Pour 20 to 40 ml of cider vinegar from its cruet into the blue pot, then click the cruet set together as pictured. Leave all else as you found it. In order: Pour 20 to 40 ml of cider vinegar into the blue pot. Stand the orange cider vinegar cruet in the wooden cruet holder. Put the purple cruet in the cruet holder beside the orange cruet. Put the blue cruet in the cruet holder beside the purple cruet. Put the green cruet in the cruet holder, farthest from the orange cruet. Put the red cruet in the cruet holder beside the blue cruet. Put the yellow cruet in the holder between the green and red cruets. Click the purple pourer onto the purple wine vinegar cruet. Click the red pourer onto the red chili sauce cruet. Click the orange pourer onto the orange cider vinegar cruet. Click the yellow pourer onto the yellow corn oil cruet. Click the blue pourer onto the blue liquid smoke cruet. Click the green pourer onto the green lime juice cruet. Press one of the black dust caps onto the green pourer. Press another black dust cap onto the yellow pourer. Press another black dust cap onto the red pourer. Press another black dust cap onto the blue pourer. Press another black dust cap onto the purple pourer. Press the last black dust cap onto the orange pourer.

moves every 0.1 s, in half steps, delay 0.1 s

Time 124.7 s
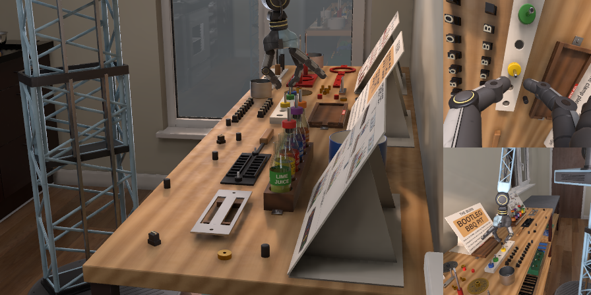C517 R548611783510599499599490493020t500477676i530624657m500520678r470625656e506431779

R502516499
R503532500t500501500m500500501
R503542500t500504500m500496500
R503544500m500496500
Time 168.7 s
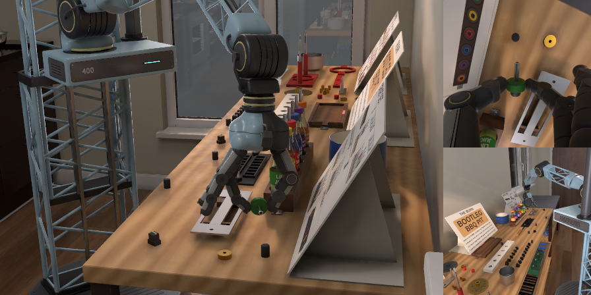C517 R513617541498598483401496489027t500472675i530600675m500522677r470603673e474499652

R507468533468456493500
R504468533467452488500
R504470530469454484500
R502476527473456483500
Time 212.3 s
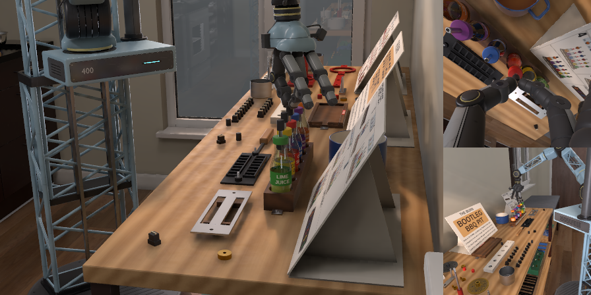C517 R536585611503600495544494410000t500488674i530621661m500511677r470622659e433470647

R497498500t500499500i500501499m500501500r500499500
R486484511501502502500r500502499e485484507
R470472527500504500500t500499500m500501500e473468517
R447472552500510500500t500497500i500504497m500503500r500501499e457444533
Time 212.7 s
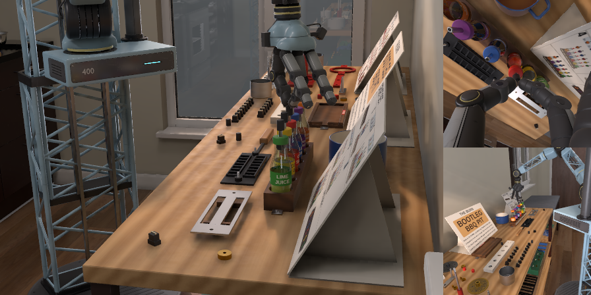C517 R533582613502600495543495410002t500487674i530619662m500512677r470622659e430467649

R429484577500514500500t500493501i500504496m500506501r500501499e449430548
R423500595500518500500t500489501i500504496m500510501r500503497e451428556
R423512605500522500500t500489501i500503497m500510500r500503497e461432563
R437526612500524500500t500492501m500507500r500505496e480442563
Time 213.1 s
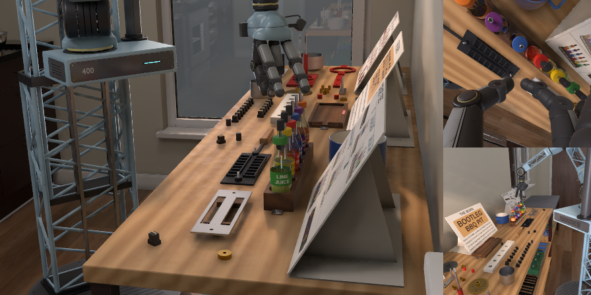C517 R520581628502600494534494406016t500479675i530623658m500519678r470620661e421453660

R452538618500526500500m500504500e500454560
R466548619501528502500r500503497e521466553
R475554620501528502500r500504496e534474547
R483558621500528500500t500499500r500504496e546482543
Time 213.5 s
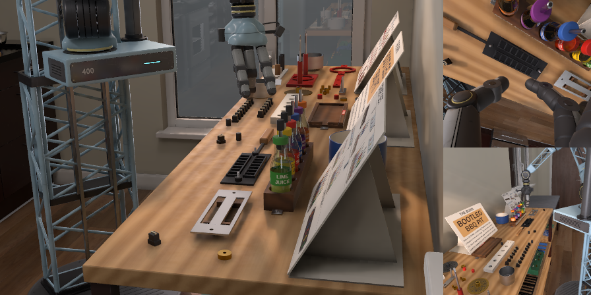C517 R511589651501600493515493401027t500474676i530624657m500524678r470621661e424444672

R489560618500528500500r500505496
R494560614500526500500
R497560609500524500500r500504496
R499558605500522500500r500501499e567508530
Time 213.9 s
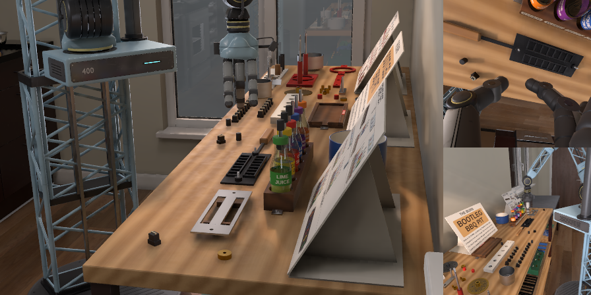C517 R508601675499600493496493400028t500473676i530624657m500524678r470624658e437443681

R499556599500520500500e563516520
R498554595502518499500e566516523
R498552592502516499500e571516532
R499550587500514500500e570516538
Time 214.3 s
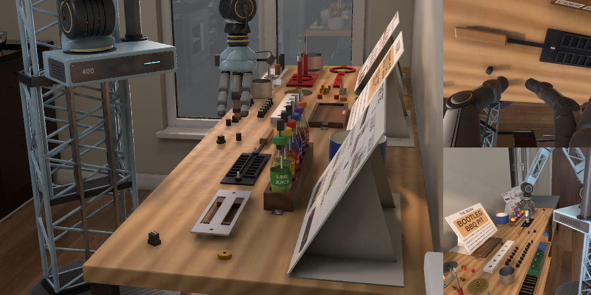C517 R508613695499600493482493402028t500473676i530624657m500525678r470625657e451446687

R497548565e562520531
R498540541500504500500e549518522
R498524517e527512511
R499508506
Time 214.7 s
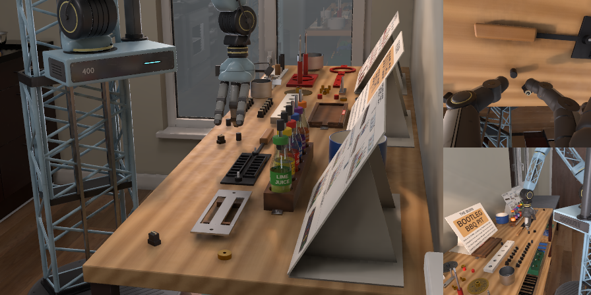C517 R507622707498600492477492403028t500473676i530624657m500525678r470624657e461449692

hold
hold
R500512497
R500526497t500502500m500499500
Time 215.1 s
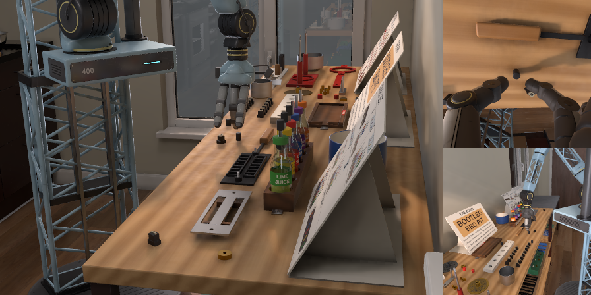C517 R507622707498600493477492403028t500473676i530624657m500525678r470624657e461450692

R500534497t500505500m500496500
R500532497
R499528498t500505500m500496500
R497524500t500505500m500496500
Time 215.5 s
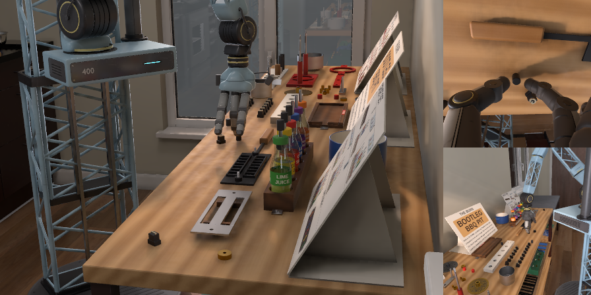C517 R507629707498600493477492403021t500477676i530624657m500521678r470624657e467454692

R499514498t500505500m500496500
R500506500t500505500m500496500
Rt500504500m500496500
Rt500502499m500495498
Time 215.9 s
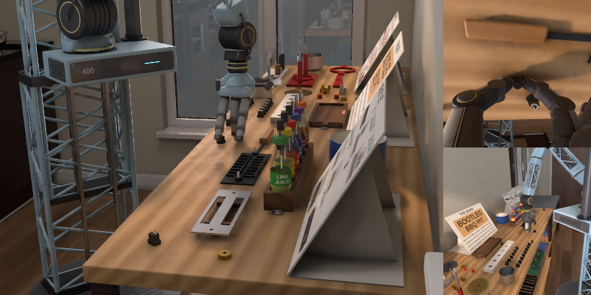C517 R507631707498600493477493403013t500481676i530624657m500518678r470624657e469455693

R499500498t500508496i500495505m500486494r500496504
R499486493t500514493i500493506m500477489r500493506
R500468484500498500500t500516493i500493506m500476489r500493506
R499442462500494500500i500490508r500492506e441464489
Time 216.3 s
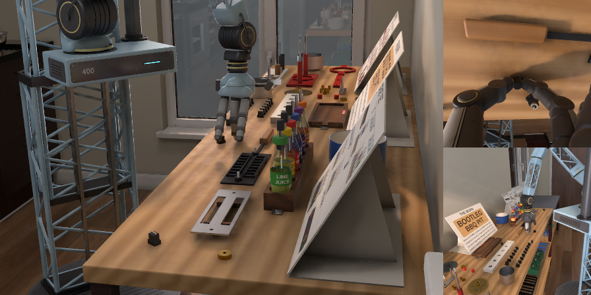C517 R507628706498600493477493403009t500483674i530616664m500516677r470619662e466453692

R497426440500490500500i500494505r500492506e429450502
R501416429500484500500i500495503r500492506e423446517
R500416425500482500500r500492505e427450524
R502416423500480500500i500497502r500492505e432454531
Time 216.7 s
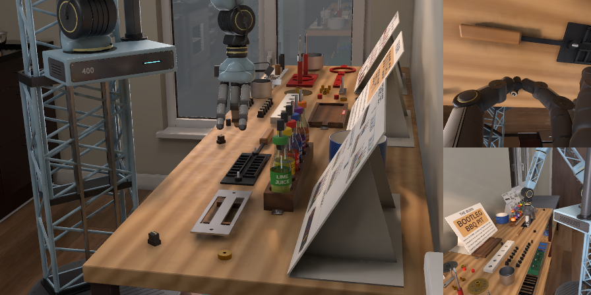C517 R507614694499600492485492401009t500483674i530609669m500516677r470611668e451442694

R500416425501478502500i500494504e434460524
R503414422500476503500r500494504e433470506
R508414416498474501500i500497502r500495503
R514416408498472501500
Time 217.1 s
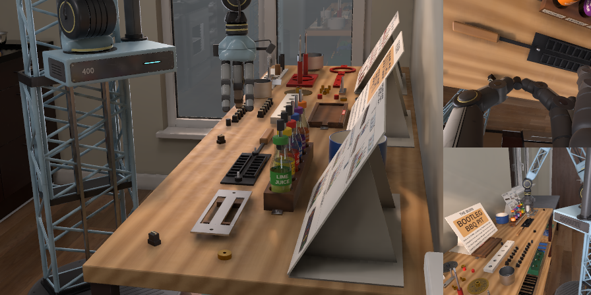C517 R508597679500600493500493400009t500483674i530604673m500516677r470603673e437436697

R522422407500472500500r500499500
R533432405500472500500
R545444401500472500500i500501499r500499500
R558458400498474501500r500497501e507530440
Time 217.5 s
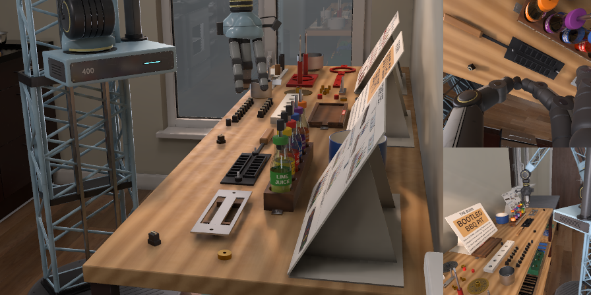C517 R513582660502600493520493402009t500483674i530604673m500516677r470601674e430436691

R570474403498476501500
R580488408500478500500i500498501r500496502
R585498411500480500500i500496502r500496501
R579504419499484498500
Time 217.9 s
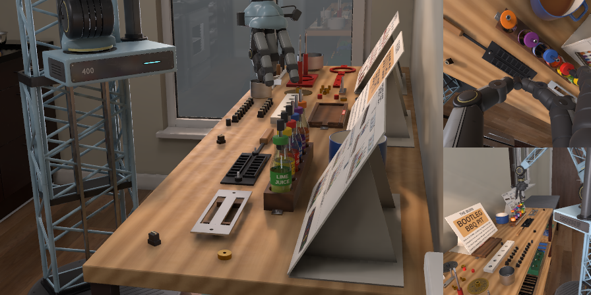C517 R530576638502600494538494408009t500483674i530603673m500516677r470596676e437446676

R568508431497488500500
R545514455497492500500i500497501e529540463
R525524477
R508524494499498498500i500497501
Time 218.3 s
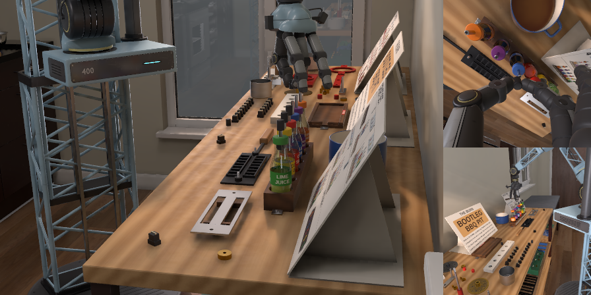C517 R540579628502600494544494410009t500483674i530600674m500516677r470594676e444455668

R500512500i500496502
R498502501499500498500
hold
hold
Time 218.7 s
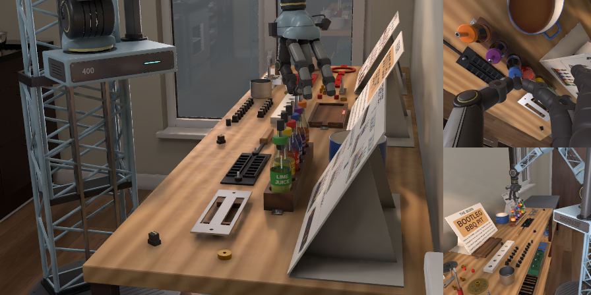C517 R541581628503600493544493411009t500483674i530596676m500516677r470594676e444455668

hold
R496504498
R489510496
R488514495
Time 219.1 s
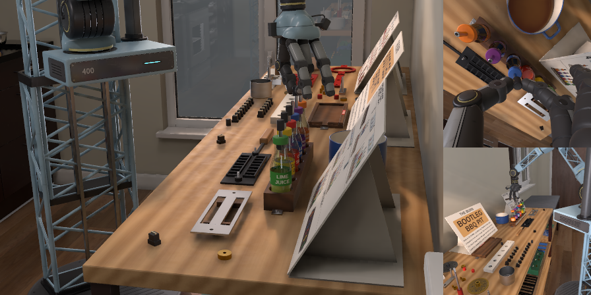C517 R540582627503600493544492411009t500483674i530595676m500516677r470594676e444455667

R491516495
R495514497
R497512497
R499506498
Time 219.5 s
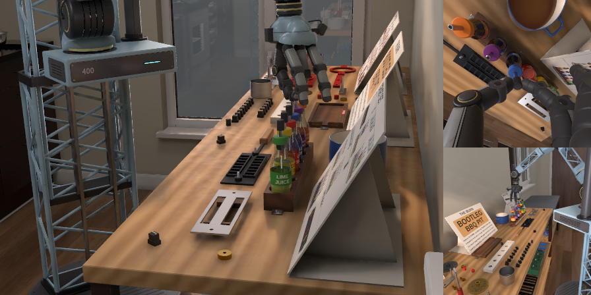C517 R538585626503600493544493411009t500483674i530595676m500516677r470594676e444456666

hold
hold
hold
R500514500
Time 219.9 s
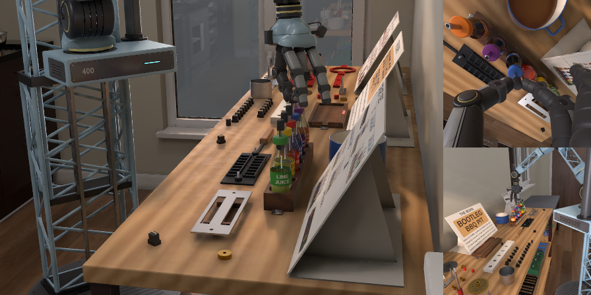C517 R538585626503600493544493411009t500483674i530595676m500516677r470594676e444456666

R501524502t500511495m500481492
R501522502t500504499m500493498
Rt500499500m500501500
hold
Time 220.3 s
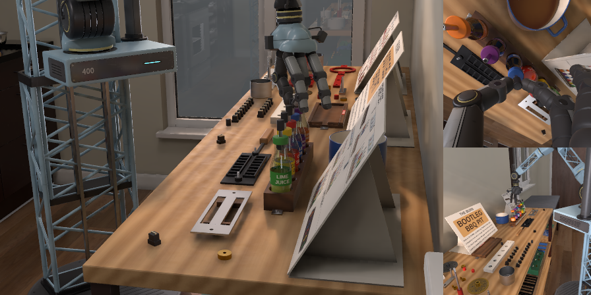C517 R539588626503600493544492411010t500483675i530595676m500516677r470594676e445457666

Rt500499500
Rt500499500m500500499
Rt500497500i500504498m500502500r500504498
Rt500496500m500503500
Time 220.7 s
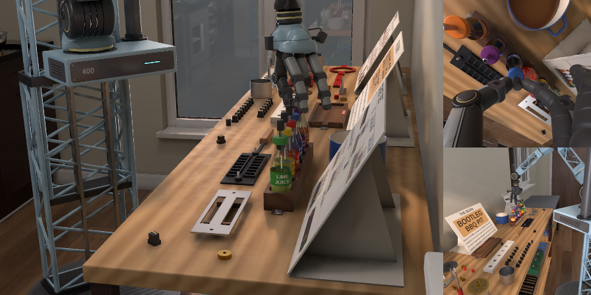C517 R539589627503600493544492411013t500481675i530595676m500518677r470594676e445457666

hold
Ri500512493r500511494
R500496500t500500501i500526482m500500501r500528482
R500478500t500503501m500497501
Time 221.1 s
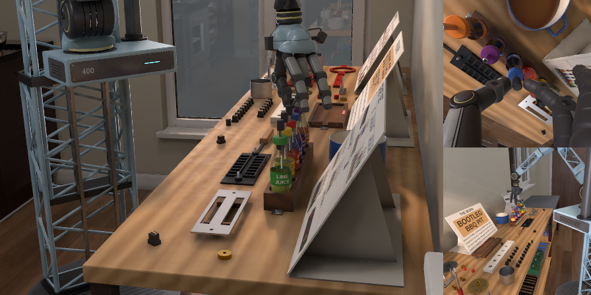C517 R539589626503600493544492411019t500478675i530604672m500520677r470602672e445457666

R500462500r500517488
R500466500502500499500t500504500m500496500
R502484499503500500500t500505500m500495500
R502498496504500502500t500505500m500495500
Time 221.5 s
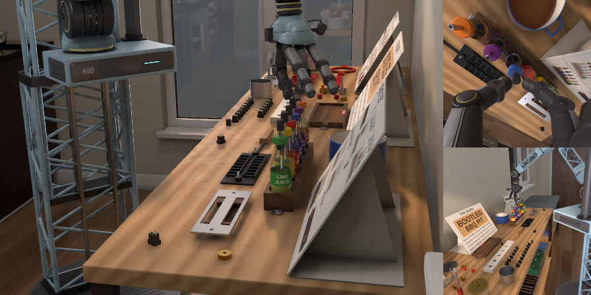C517 R539583626503600494544493410013t500481676i530624657m500517678r470625657e443455667

R503500497t500505500m500495500
R502502499501500502500t500505500m500495500
R500508500t500505500m500495500
R500518500t500505500m500495500
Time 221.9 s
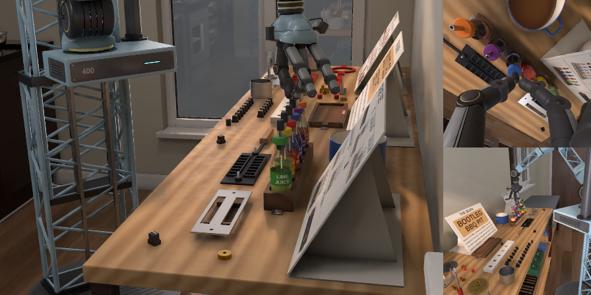C517 R539583626502600495544495410001t500487676i530624657m500511678r470625657e444457666

R500526500t500504499m500494498r500499501
R499534498t500505498i500497503m500491496r500497503
R500540497t500505498i500496503m500489496r500496503
R500540497t500506498i500495504m500488495
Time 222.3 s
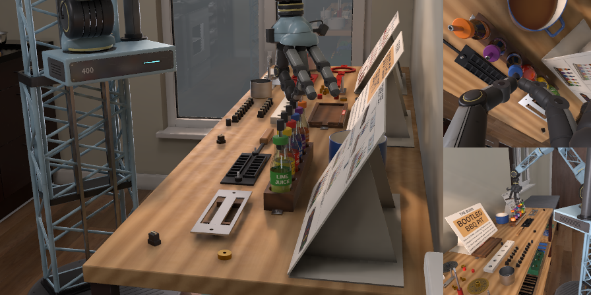C517 R539585626502600495544494410000t500490675i530623658m500511678r470623658e445457666

Rt500503499i500495504m500491497r500498502
Ri500498502r500497502
hold
R497534497t500503500r500499501
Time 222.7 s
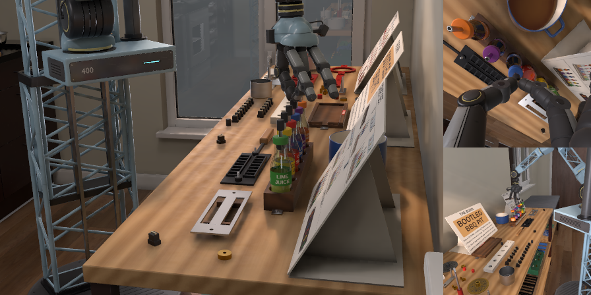C517 R539585626503600495544494410000t500489674i530618662m500511677r470619662e445457666

R497520497t500500501i500501499m500495499r500502498e498510488
R496502498t500497502i500504497m500500501r500503497
R491486508t500491502i500506495m500507501r500506495
R479472525500498500500t500486502m500512501r500507494
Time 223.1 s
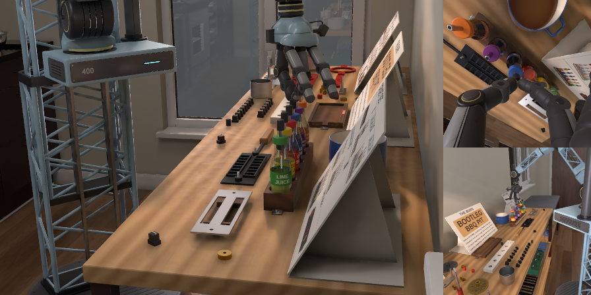C517 R539584626502600495544495410000t500488675i530621660m500511677r470617663e443456666

R458470553500494500500t500484501m500514500
R436480576500492500500t500490500m500509500r500502498
R422492593500490500500r500503497
R419500603500488500500e446442560
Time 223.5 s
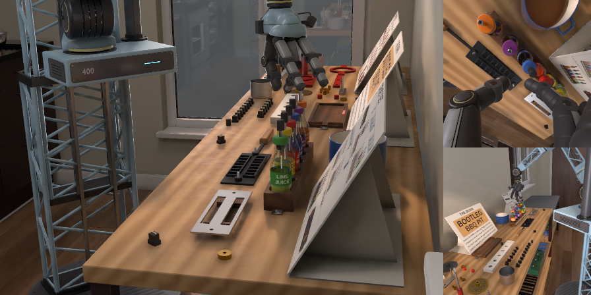C517 R529580638503600495548494412027t500474676i530624657m500524678r470622660e435445676

R427510610500486500500e453452557
R435520613501486502500e467460554
R446528617501484502500
R456534622501482502500
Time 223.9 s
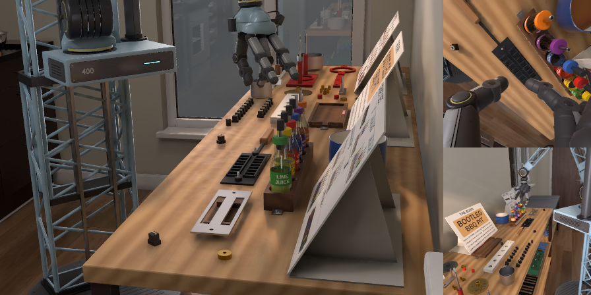C517 R515582660503600494556493417029t500473676i530624657m500525678r470622659e427436688

R465540620501482502500
R473546621503484500500
R479550622502484499500
R481552622500482500500e536500525
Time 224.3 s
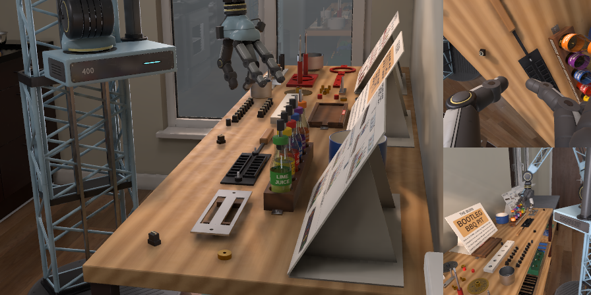C517 R508591685504600495566493425029t500473676i530624657m500525678r470622659e430433697

R486550615500482500500e542506517
R488548608502484499500e546510511
R488550608502486499500e551518502
R486552615500486500500e559528487
